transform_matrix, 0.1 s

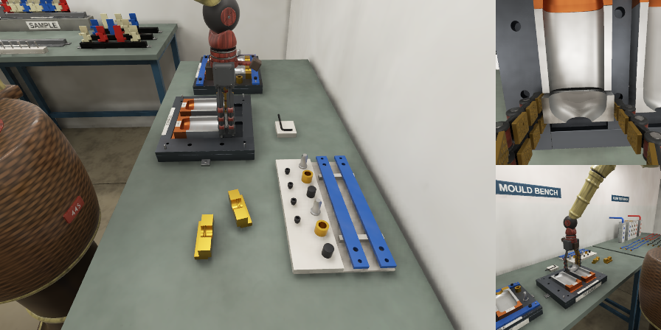R 508 317 69, -1 0 -100, -11 99 0, 83. Camera 629 -334 481, -7 74 -67, 100 9 -1
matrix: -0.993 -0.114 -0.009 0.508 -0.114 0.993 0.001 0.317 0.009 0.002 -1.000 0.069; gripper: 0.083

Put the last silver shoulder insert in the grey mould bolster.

matrix: -0.993 -0.114 -0.010 0.508 -0.114 0.994 0.001 0.316 0.010 0.002 -1.000 0.062; gripper: 0.074
